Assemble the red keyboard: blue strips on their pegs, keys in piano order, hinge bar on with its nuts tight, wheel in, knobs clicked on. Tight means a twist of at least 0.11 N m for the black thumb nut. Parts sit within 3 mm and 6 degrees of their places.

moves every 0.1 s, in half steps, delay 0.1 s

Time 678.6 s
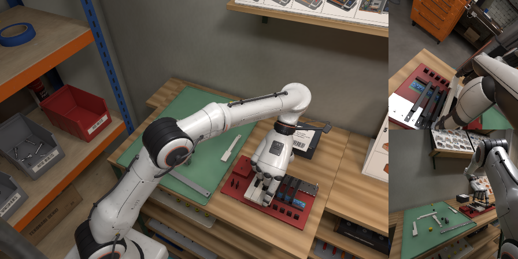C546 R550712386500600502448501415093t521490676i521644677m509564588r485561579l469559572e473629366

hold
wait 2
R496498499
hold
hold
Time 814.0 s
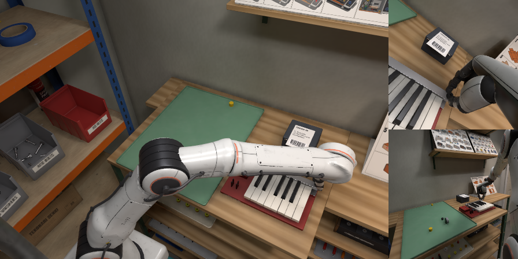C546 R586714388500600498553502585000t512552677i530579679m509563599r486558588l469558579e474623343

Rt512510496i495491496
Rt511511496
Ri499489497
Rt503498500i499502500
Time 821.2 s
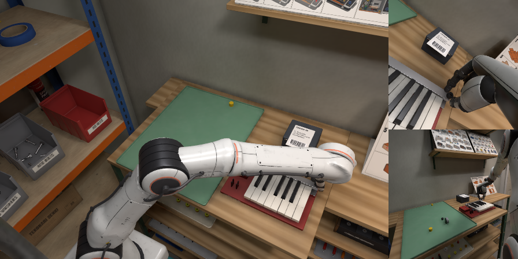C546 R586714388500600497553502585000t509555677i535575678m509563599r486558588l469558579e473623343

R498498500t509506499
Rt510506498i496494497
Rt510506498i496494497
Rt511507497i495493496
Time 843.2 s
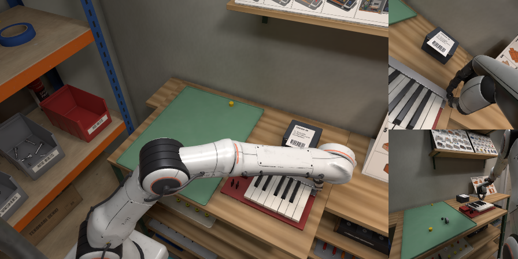C546 R586715388500600498553502585000t514551676i529580679m509563599r486558588l469558579e474623343

Rt511511497
hold
Rt504498500i499502500
Rt502495500i499504500
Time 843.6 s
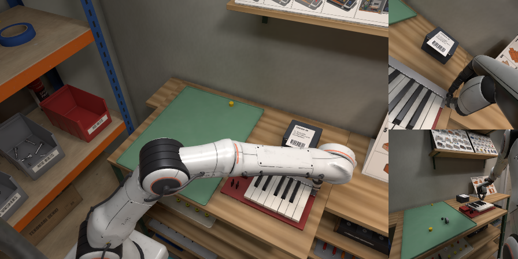C546 R586715388500600498553502585003t522549677i523582679m509563599r486558588l469558579e474623343

Rt500495500
Rt494498500i505502500
Rt487502500i511498500
Rt484507500i514495500
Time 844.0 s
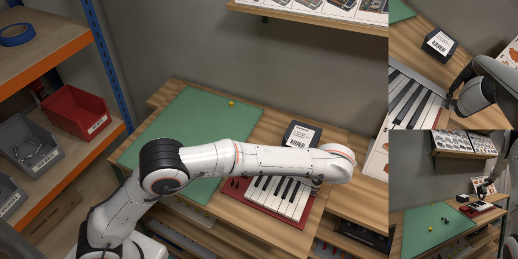C546 R586715388500600497553502585009t520544677i525586679m509563599r486558588l469558579e474623343

Rt489508499i510493499
Rt497509499i503492499
Rt506510499i497490498
Rt509511499i494489497
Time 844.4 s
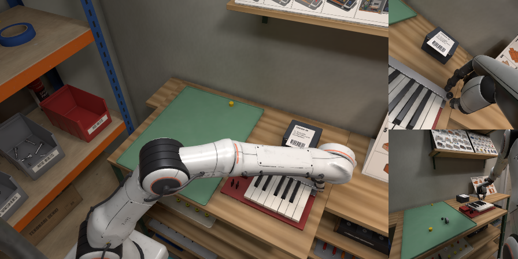C546 R586715388500600497553502585000t507554676i537577678m509563599r486558588l469558579e474623343

Rt509506500i495492498
Rt509506499i496493497
Rt510506498i496493497
Rt511506498i496493497
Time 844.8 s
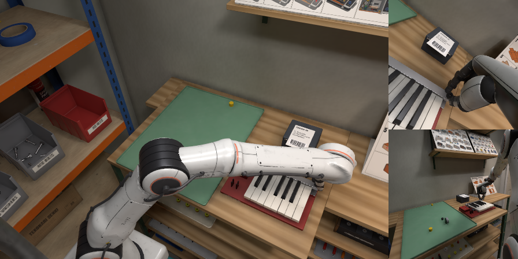C546 R586714388500600498553502585000t510554677i533577679m509563599r486558588l469558579e474623343

Rt512507498i495493497
Rt512508497i494492496
Rt512509497i494491496
Rt512510496i496490496
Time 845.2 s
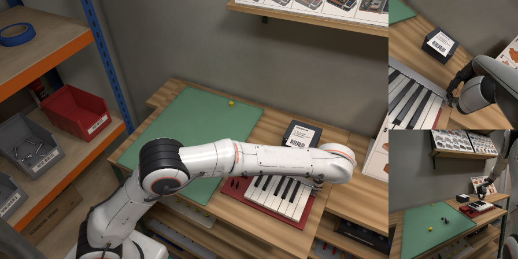C546 R586715388500600498553502585001t515550677i527581679m509563599r486558588l469558579e474623343

R496498499
Rt505500500i499501500
Rt503497500i499503500
Rt502496500i499504500
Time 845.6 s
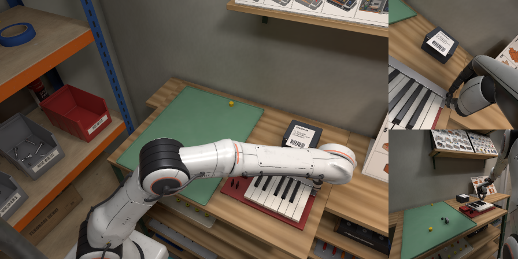C546 R586715388500600497553502585004t521548677i523583679m509563599r486558588l469558579e474623343

Rt497497500i503502500
Rt490500500i509500500
Rt485505500i513496500
Rt486508500i512493500
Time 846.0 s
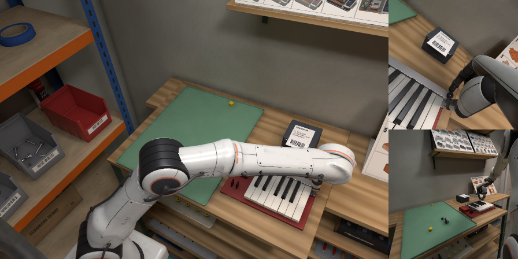C546 R586715388500600497553502585008t516545677i528585679m509563599r486558588l469558579e474623343

R498498500t493508499i506492499
Rt502509499i499490498
Rt509511499i495489497
Rt511507500
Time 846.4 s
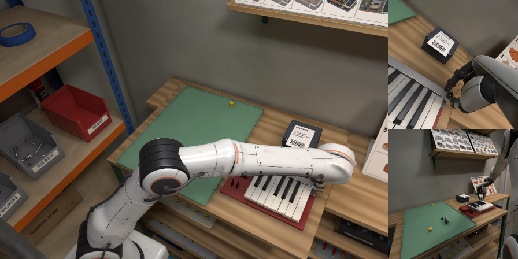C546 R586715388500600497553502585000t507554676i536577678m509563599r486558588l469558579e474623343

Ri496493498
Rt510506498i496493497
Rt510506498i495493497
Rt511507497i494492496
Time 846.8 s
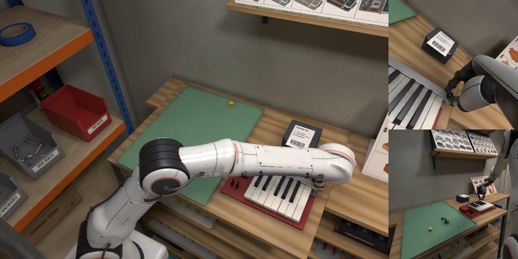C546 R586715388500600497553502585000t511553677i533578679m509563599r486558588l469558579e474623343

Rt511508497i494492496
Rt511509497i495491496
Rt510510497i496490497
Rt510511497
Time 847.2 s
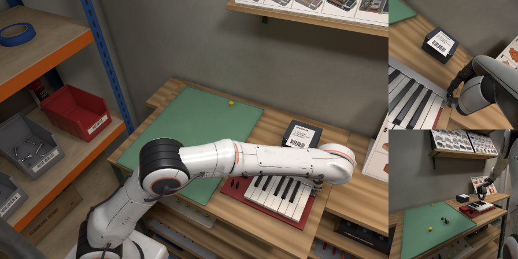C546 R586715388500600497553502585001t517550676i526581679m509563599r486558588l469558579e474623343

Rt506499500i498500500
Rt504497500i499502500
Rt503495499i499505499
Rt499497499i501503499
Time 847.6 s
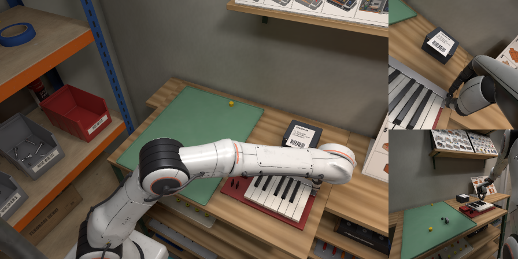C546 R586715388500600498553502585005t523547677i522584679m509563599r486558588l469558579e474623343

Rt492499500i506502500
Rt486503500i512497500
Rt485507500i514494500
Rt491508500i509492500
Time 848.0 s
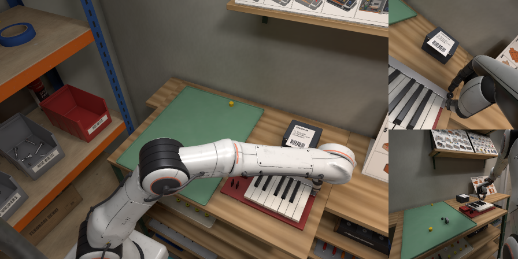C546 R586715388500600497553502585006t513546676i532584679m509563599r486558588l469558579e474623343

Rt499509500i501492499
Rt506511499i495489498
Rt509511499i494489497
Rt510506499i496492497
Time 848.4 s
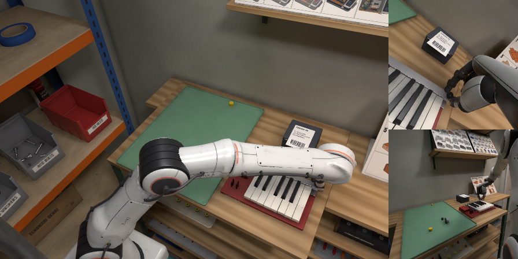C546 R586715388500600497553502585000t509555676i535576679m509563599r486558588l469558579e474623343

Ri497493497
Rt510506498i496494497
Rt511506498i495493497
Rt512506498i494493497
